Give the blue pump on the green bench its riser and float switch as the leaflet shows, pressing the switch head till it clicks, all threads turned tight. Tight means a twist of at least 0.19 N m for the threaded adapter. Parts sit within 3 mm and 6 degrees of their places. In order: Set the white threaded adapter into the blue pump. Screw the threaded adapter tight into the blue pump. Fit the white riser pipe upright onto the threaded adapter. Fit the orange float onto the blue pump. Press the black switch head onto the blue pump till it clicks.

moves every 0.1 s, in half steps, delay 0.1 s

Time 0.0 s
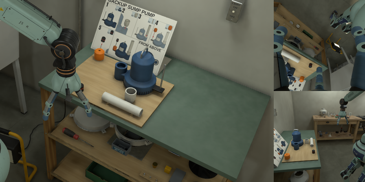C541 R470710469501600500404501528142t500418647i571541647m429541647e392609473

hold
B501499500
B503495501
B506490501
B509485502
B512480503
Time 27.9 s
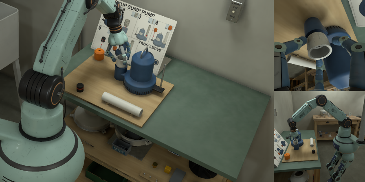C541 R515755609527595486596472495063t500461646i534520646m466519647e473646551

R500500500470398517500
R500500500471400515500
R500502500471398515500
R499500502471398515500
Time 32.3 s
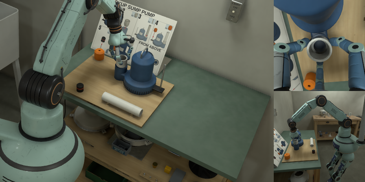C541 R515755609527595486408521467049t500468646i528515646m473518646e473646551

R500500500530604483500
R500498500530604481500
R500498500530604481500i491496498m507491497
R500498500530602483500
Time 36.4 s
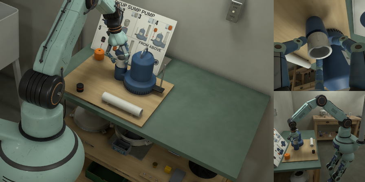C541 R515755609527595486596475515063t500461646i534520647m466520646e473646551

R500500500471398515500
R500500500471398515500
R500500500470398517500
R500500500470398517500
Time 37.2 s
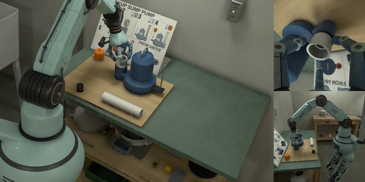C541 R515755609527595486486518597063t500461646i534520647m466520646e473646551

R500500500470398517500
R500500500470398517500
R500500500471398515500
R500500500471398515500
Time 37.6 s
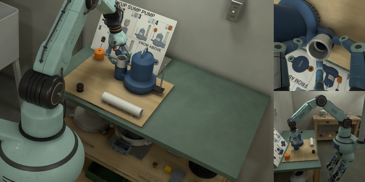C541 R515755609527595486422531555063t500461646i534520647m466520646e473646551

R500500500470396517500
R500500500470398517500
R500500500471398515500
R500500500471400515500
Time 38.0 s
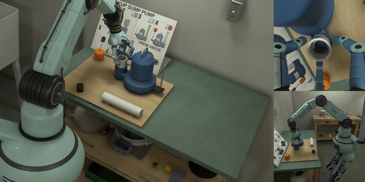C541 R515755609527595486405524477063t500461646i534520647m466520646e473646551

R500500500471400515500
R500500500471398515500
R500502500474412512500
R500504500482440508500
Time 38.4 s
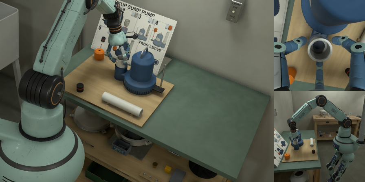C541 R515755609528595486446503416063t500461646i534520647m466520646e473646551

R500504500492468505500
R500500500497488503500
hold
R500500500
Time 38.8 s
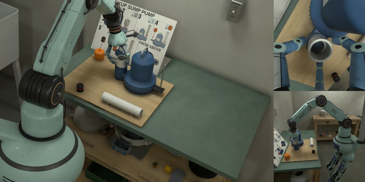C541 R515756609528595486465496406063t500461646i534520647m466520646e473646551

hold
Rt500504500i496497500m504497500
hold
Rt500504500i495497500m504497500
Rt500504500i495498500m504498500
Rt500504500i495498500m501499500
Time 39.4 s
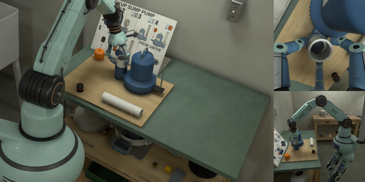C541 R515756609528595486465496406055t500464646i531517647m470518647e473646551

Rt500504501i499500500m499500500
Rt500501500i497499499m502499499
Rt500503499i493496498m508496498
Rt500506497i488493496m512493496
Rt500508497i487492495m512493496
R500500500505516498500i488493496
R500500500513542494500
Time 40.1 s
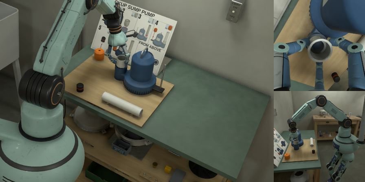C541 R515756609528595486465496407049t500468646i528516647m471516646e473646551

R500500500519568488500i488494496
R500500500524588485500m510493497
R502500501529600485500
R502500501530602483500i487497497
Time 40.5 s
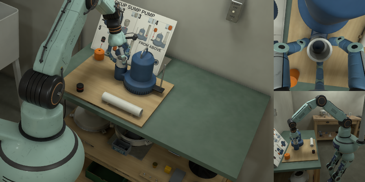C541 R514756609527595485420514441049t500467646i529514646m472518646e473646551

R502500501530602483500m509491497
R502500501530604481500
R502500501530604481500t500509497i489497497m508489497
R502500501530604483500
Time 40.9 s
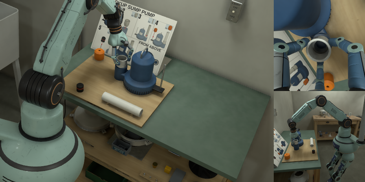C541 R515756609527595485404528506049t500467646i527515646m473519646e473646551

R502498501530604483500
R502498501530604481500
R502500501530604481500
R502502501530604481500
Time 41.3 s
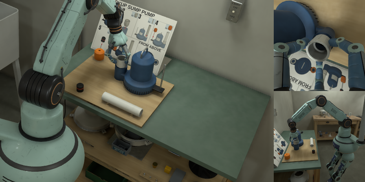C541 R514756609526595485441528576049t500467646i527516645m472516646e473646551

R504502501528602482500i491496498
R502502501528602482500
R503502499528602480500
R503504499528600480500
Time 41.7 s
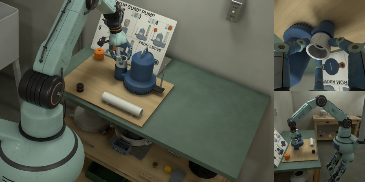C541 R514755609526595486516511598048t500468646i527515645m471515647e473646551

R503502499530604481500
R503502499530604481500
R503502499530604481500
R503500499530602483500
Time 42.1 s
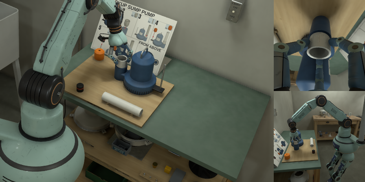C541 R514756609527595486580487559049t500468645i528515646m471517647e473646551

R503500499530604481500
R503502499530602481500m510489495
R503502499530602481500
R503504499528604482500
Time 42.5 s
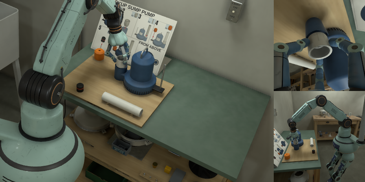C541 R514755609527595486594471484049t500468645i527516646m472517647e473646551

R503504499528602482500
R501504498528602480500
R500504500528594482500
R500504500523582485500i489494496m508491497
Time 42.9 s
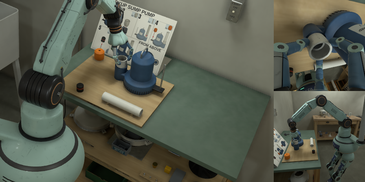C541 R515755609527595486551474418049t500467645i528516647m473516645e473646551

R502502501515554488500
R502502501506524494500
hold
Ri488495496m507493498
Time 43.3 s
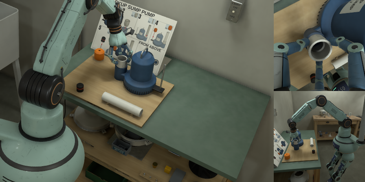C541 R515756609527595486511482402049t500467646i529516647m472515645e473646551

R500500500501500498500
Rt500504499i494497498m504496499
R500502500501498498500t500500499i500499500m501500500
R500502500498496499500t500498500i502501500m498501500
R500500500498492499500t500496500i504502500m497502500
R502500501492470504500t500496500i503502500m497502500
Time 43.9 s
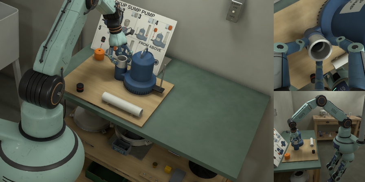C541 R515756609527595486512482402052t500466645i530516647m471516645e473646551

R500500500481434510500i503502500
R500500500474410514500t500499501i502502500m498502501
R499500502471402515500t500499501m498502501
R499500502471400515500
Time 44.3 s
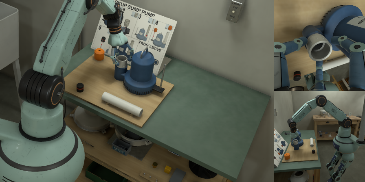C541 R515756609528595486552473419059t500462646i533519647m468518645e473646551

R500500500471398515500t500499500m498501500
R501500498470398517500
R500500500470400517500m499500500
R500500500471400515500
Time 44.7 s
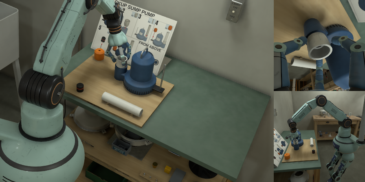C541 R515756609528595486594470485062t500461646i534519647m466520646e473646551

R500500500471400515500
R500500500470400517500
R502500501470400517500
R502500501470400517500
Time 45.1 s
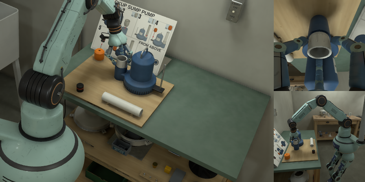C541 R515756609527595486580486559063t500461646i534519647m466519646e473646551

R500500500471398515500
R498500499471398515500
R498500499470400517500
R500500500470400517500
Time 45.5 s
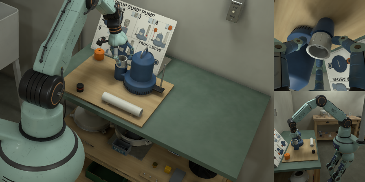C541 R515756609528595486517509598063t500461646i534519647m466519646e473646551

R502500501471398515500
R500500500471400515500
R500500500471400515500
R500500500470398517500
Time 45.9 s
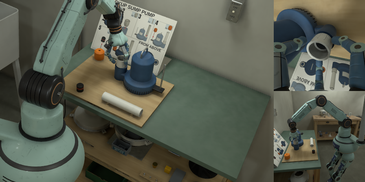C541 R515756609527595486445528579063t500461646i534519647m466519646e473646551

R500500500470398517500
R500500500471400515500
R500500500471400515500
R500500500471398515500
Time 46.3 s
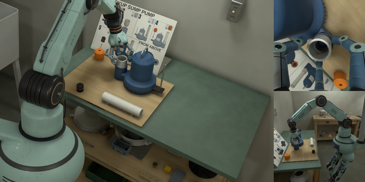C541 R515756609527595486405529513063t500461646i534519647m466519646e473646551

R500500500471400515500
R500502500476416513500
R500504500484440509500
R500504500490468505500
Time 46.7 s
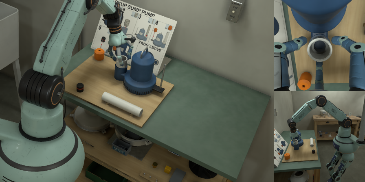C541 R515756609528595486420515442063t500461646i534519647m466519646e473646552

R500500500497488503500
hold
hold
hold
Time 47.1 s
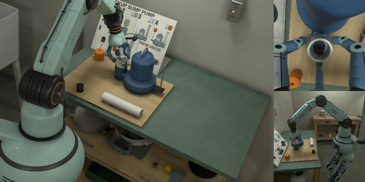C541 R515756609527595486429510430063t500461646i534519647m466519646e473646551

Rt500504500i495497499m504498500
hold
Rt500504500
Rt500504500i496498500m504498500
Rt500504500i496498500m500501500
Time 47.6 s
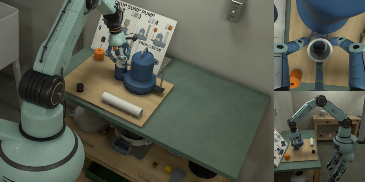C541 R515756609527595486429510430055t500465646i530517646m469518646e473646551

Rt500504500i501501500
Rt500501500i501501500
Rt500504499i493496498m507496499
Rt500509497i486492495m513492496
Rt500513495i482490493m517490494
R500500500503516497500
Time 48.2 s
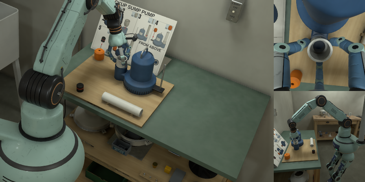C541 R515756609527595486429510430050t500469646i528516646m470517646e473646551

R500500500512542491500t500512496i484491494
R500500500519568488500
R500500500524588485500i483492494
R500498500529600485500i483493495m514490495
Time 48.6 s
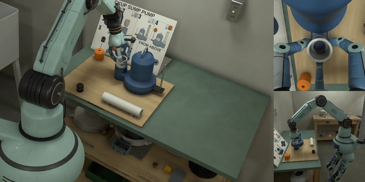C541 R515756609527595485413518454048t500469646i528515646m471517646e473647552

R500498500530602483500
R500498500530602481500
R499498502530602481500
R499498502530604481500
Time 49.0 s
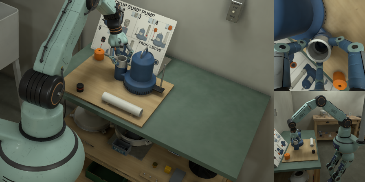C541 R515756609527595485409530530048t500468646i528514645m472517646e473647552

R500498500530604481500i484495496m513490495
R502500501530602481500
R502500501530604481500
R502502501530604481500
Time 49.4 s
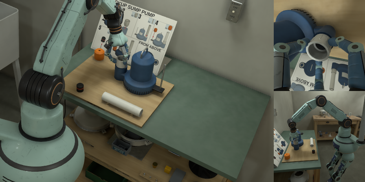C541 R514756609526595486462524589048t500468647i527514644m471515646e473647551

R502504501528604480500
R502504501528604480500
R504504501528604480500
R504504499528604480500i485495497m517491493
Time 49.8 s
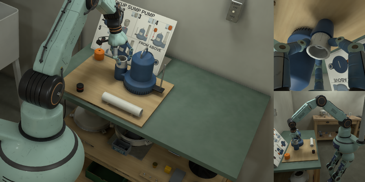C541 R514756609526596486538503592048t500469646i527514645m470515647e473646551

R504504499530604481500
R504504499531602479500
R504502499529604479500i483495495m516488493
R504502501528602480500
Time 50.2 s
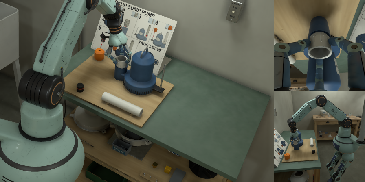C541 R514756609526596486591481537048t500470645i528514647m471517647e473646551

R504504499530604481500
R504504499530604481500
R504504499528604480500t500510498i481495493m514487494
R506504500526596482500i478497492m511486494
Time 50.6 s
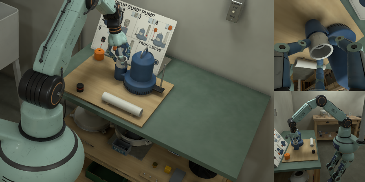C541 R514756609526596486586471459047t500471645i530513647m473518646e473646551

R504502499523582483500t500511497i476502492m510484494
R501500496517558489500i478507494m509479494
R501502496506528494500
Ri479508494m509479493
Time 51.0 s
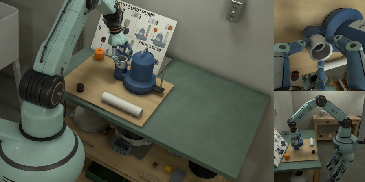C541 R515756609527595486546475415047t500469646i529509646m474521646e473646551

R499502497501504498500
hold
R499500496
Rt500506499i490502498m507491498
Rt500501500i500499500m501500500
R499498497t500498500i502501500m498501500
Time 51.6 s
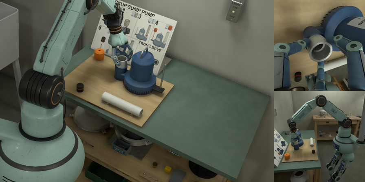C541 R515756609527595486543475413048t500469646i530509646m473521646e473646551

R499498497t500496500i503503500m496502500
R499484497t500490500i508509500m489504500
R496460501500502500500t500476499i520517499m480508500
R484440490504508501500t500481500i515516500m484505501
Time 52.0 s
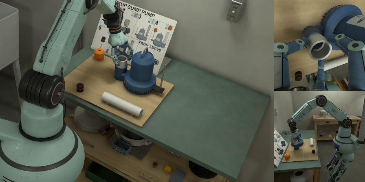C541 R515754609528595486542475413059t500463646i534512646m469523646e473645551

R468428471508518503500t500490500i508510500m490502500
R458438445511528504500
R457468419512536507500i499501500
R466496400514542509500
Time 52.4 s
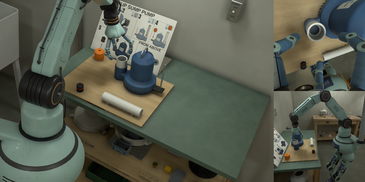C541 R509741603524596488531481407093t500445646i548527646m453528647e469634541

R481514393514544509500
R498522389513548511500
R512528391513548511500
R523534396511548510500
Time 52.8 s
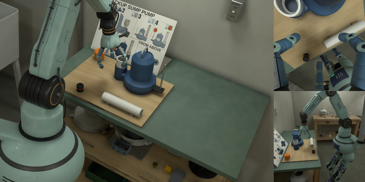C541 R504743581515599493500493400093t500445646i548527646m453528646e467623527

R533536403509544512500
R545538412509540512500
R555544420507536509500
R553546436504530508500
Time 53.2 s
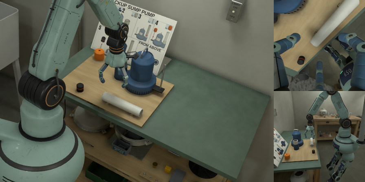C541 R510751559505600498467500405093t500445647i548527646m453528646e473620519

R540542461501520504500
R523530483501510503500
R508514495
R501502498
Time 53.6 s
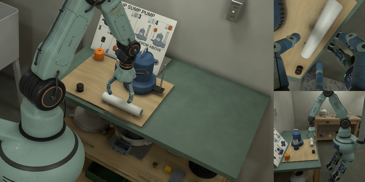C541 R519759550500600500452500412093t500445647i548527646m453528646e482624520

hold
hold
R500524500t500512500i490494500m510494500
R500550500t500509500i488493500m512493500
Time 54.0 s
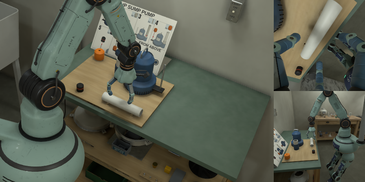C541 R519759550500600500452500412093t500445647i548527646m453528646e482624520

R502560501t500503500i497498500m503498500
R502560501t500503500i496498500m503498500
R500554500t500518497i480489495m519488495
R498546499t500504500i498499500m502499500
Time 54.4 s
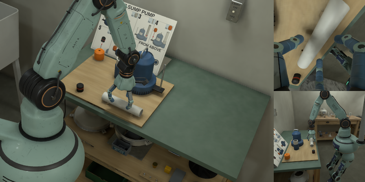C541 R520773550500600500453500412072t500455647i538522646m462522646e490633528

R498526499m497502501
Rt500493501i510504502m491504502
Ri505502501
Ri501501500m499500500
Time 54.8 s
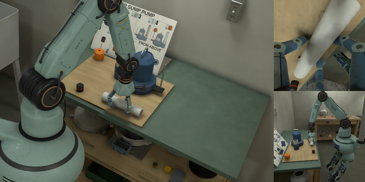C541 R519778550500600500452500412068t500458647i536521646m464521647e492635529

Rt500510500i492495500m508495500
Rt500516503
Rt500516502i493496500
Rt500517501i495497500m505497500
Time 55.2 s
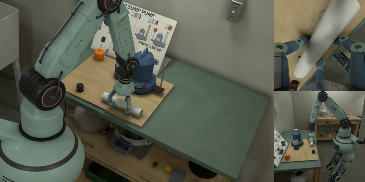C541 R519777550500600500452500412057t500465648i533519647m468519647e492635529

Rt500521498i494495499m506494499
Rt500523496i492493498m507491498
Ri491490497m508488497
Ri491487496m509485496
